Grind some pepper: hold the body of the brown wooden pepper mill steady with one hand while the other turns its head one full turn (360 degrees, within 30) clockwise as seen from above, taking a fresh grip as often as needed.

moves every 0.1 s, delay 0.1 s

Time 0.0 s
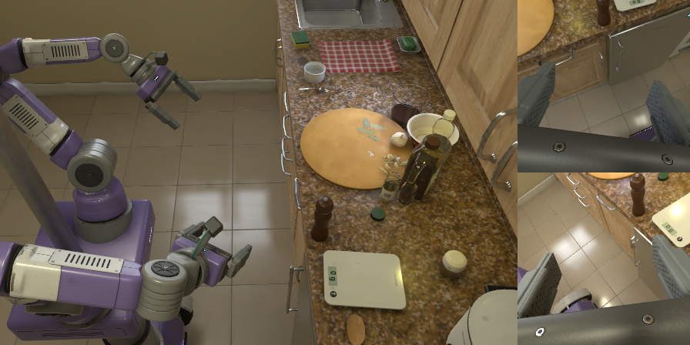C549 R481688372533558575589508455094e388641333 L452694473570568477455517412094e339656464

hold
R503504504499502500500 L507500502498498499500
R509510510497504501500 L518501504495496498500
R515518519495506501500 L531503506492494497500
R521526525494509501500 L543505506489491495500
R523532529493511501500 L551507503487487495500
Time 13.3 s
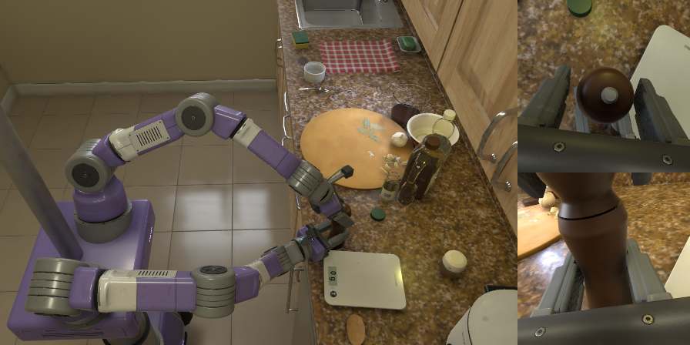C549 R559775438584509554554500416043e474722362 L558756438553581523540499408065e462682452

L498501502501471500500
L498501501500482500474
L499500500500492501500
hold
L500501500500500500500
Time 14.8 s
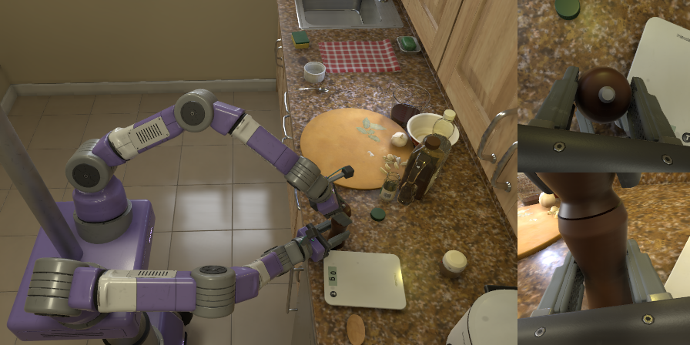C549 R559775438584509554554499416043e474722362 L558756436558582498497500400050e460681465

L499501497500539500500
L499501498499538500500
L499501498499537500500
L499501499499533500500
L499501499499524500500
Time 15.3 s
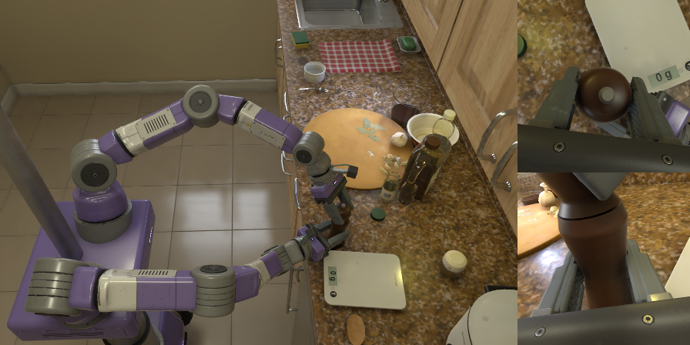C549 R559775439584509554554499416043e474722362 L558756435544582462434501425050e461699480

L499501500499514500500
L499501500499506500500
hold
hold
L499501501500500501515
hold
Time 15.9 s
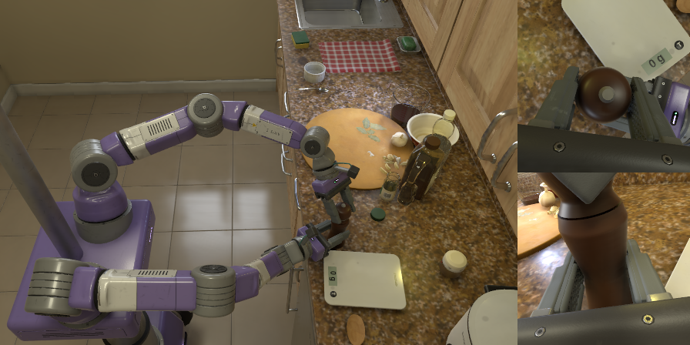C549 R559775439584509554554499416043e474722362 L558756435539581456425501434050e463703480

hold
hold
hold
hold
L501500499500499500500
L501500500500492500500
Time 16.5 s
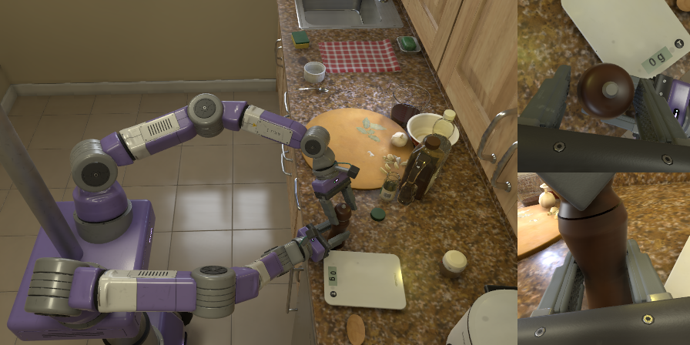C549 R559775438584509554554500416043e474722362 L558756435538581456425500434065e463703480

L501499501500484500500
L501499502500474500500
L501500501500467500500
L501501502500464500500
L501500503500463501500
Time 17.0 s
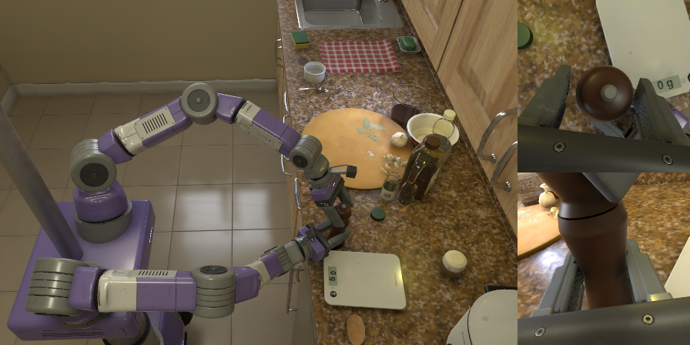C549 R559775438584509554554500416043e474722362 L558756436555581480466500406065e460688475

L500500503500461501500
L500499504500457500500
L500499504500455499500
L500499503500457500500e509508451
L498500502500463500500
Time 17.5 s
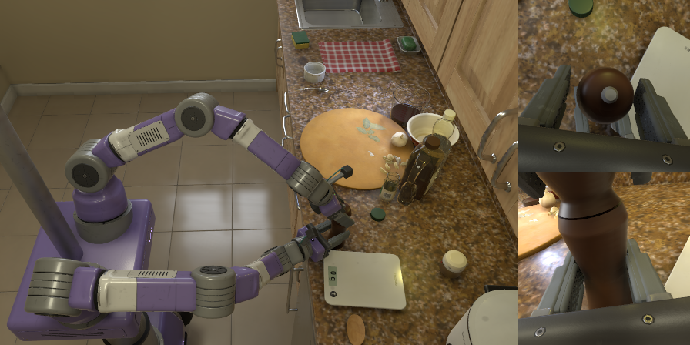C549 R559775438584509554554500416043e474722362 L558756438553582524542499409065e462682451

L498500501501473500500
L498501501501483501474
L499501501500492501500
hold
hold
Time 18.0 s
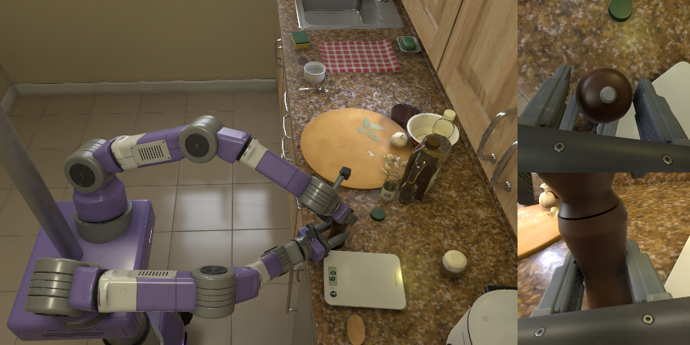C549 R559775438584509554554500416043e474722362 L558756438544582538566500425061e465688442

hold
hold
L500500500500503500500
L501500500500510500500
L501500499500519500500
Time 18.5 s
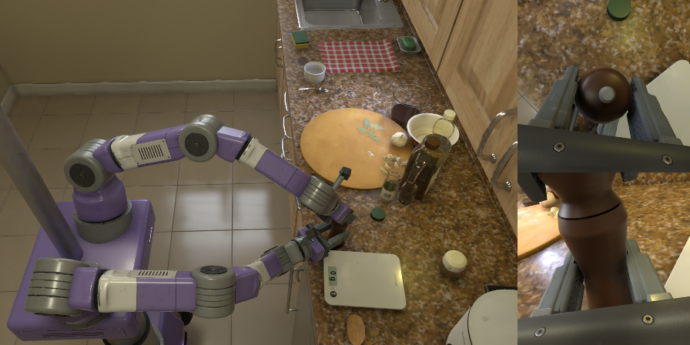C549 R559775438584509554554500416043e474722362 L558756438546582535560500420050e464686444

L501501498500530500500
L501501497500539500500
L500501497500543501500
L499501497500543501500
L499501497500540500500
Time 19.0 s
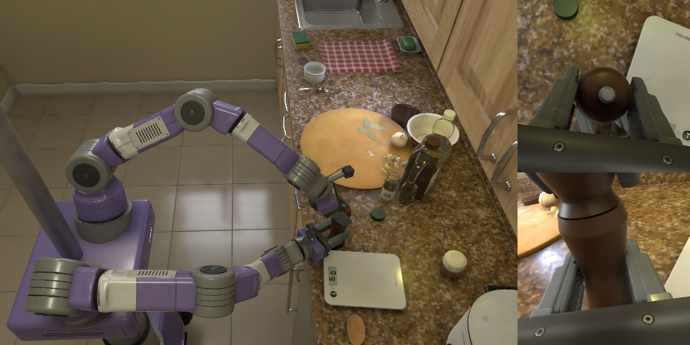C549 R559775439584509554554499416043e474722362 L558756436558582497495500400050e460681465

L499501497500538500500
L499501497500538500500
L499501498499538500500
L499501499498532500500
L499501500499523500500
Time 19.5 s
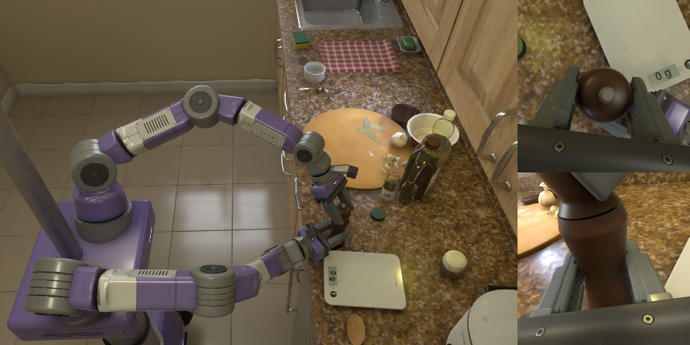C549 R559775439584510554554499416043e474722362 L558756435543581461433500426050e461699480

L498501500500513500500
L499501500500505500500
hold
hold
R500500499501500500518 L500501501499500501518
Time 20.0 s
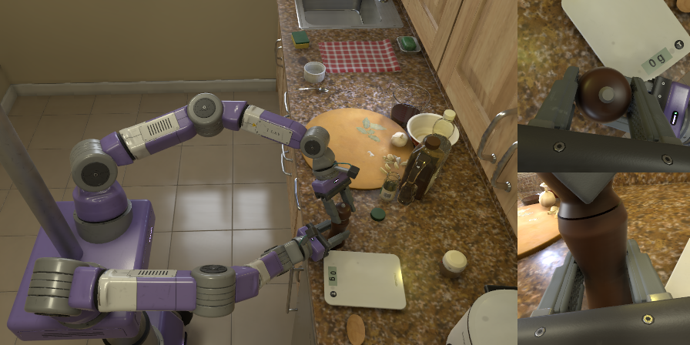C549 R559775439584509554554499416043e474722362 L558756435539581457425501434050e463702480

hold
hold
hold
hold
L500500499500500500500
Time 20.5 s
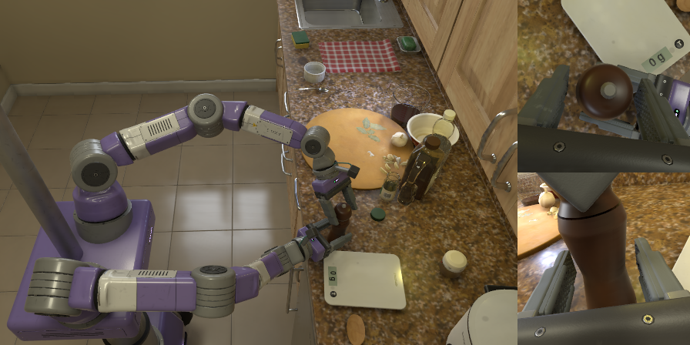C549 R559774438584509554554499416061e474722362 L558756435538581456425500434068e463703480

R498500499500500500533 L499498500500500500526
R493499496 L497493503
R485497491 L494486507
R475495485 L490478512
R468493479 L487472516
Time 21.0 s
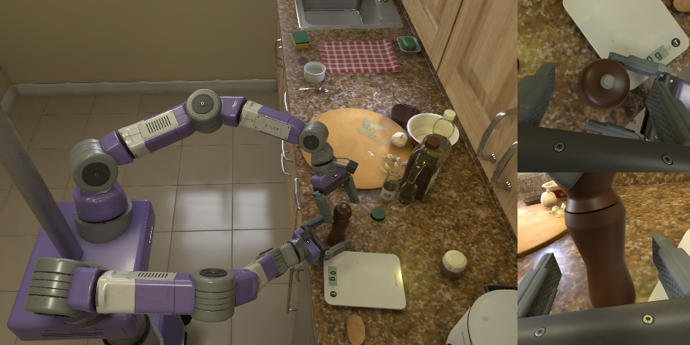C549 R553773434584509554554499416094e474718356 L555750438538581456425500434094e460699483

R465489477 L485468517
R465487478e495477475 L485468516
R470487482e495478482 L487473514
R476488485 L490479512
R484491490 L493486509
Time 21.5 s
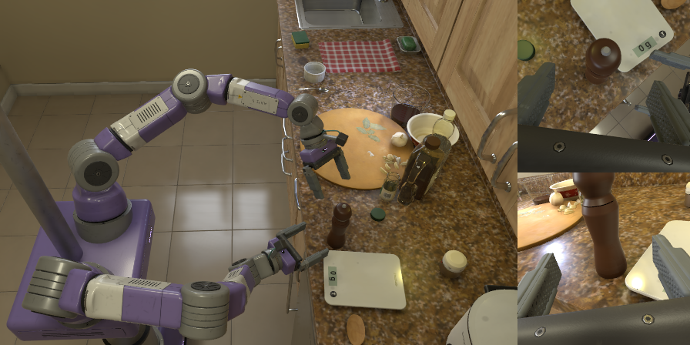C549 R536767423584509554554499416094e471706344 L548735446538581456425500434094e453689491

R491495494 L496491504
R496498498 L499496502
hold
R500500500
hold
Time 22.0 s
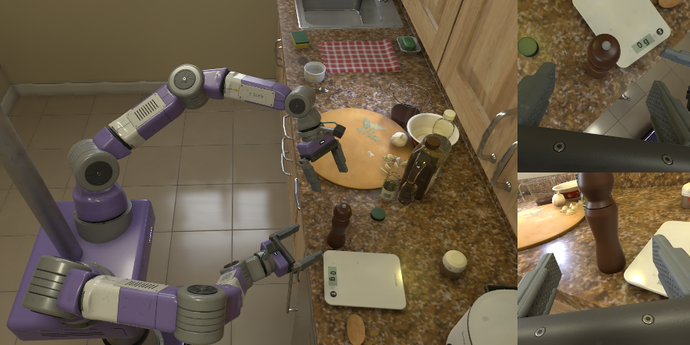C549 R533766422584509554554499416094e471705342 L547733448538581456425500434094e451688491

hold
hold
hold
hold
hold
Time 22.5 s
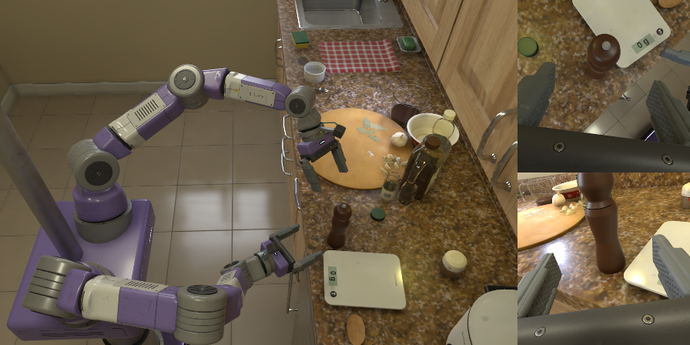C549 R533766422584509554554499416094e471705342 L547733448538581456425500434094e451688491

hold
hold
hold
hold
hold
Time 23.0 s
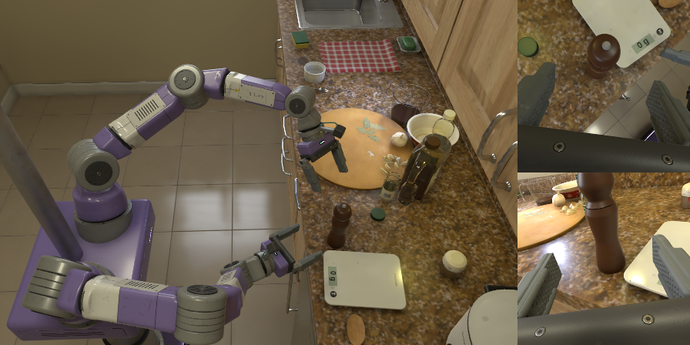C549 R533766422584509554554499416094e471705342 L547733448538581456425500434094e451688491

done
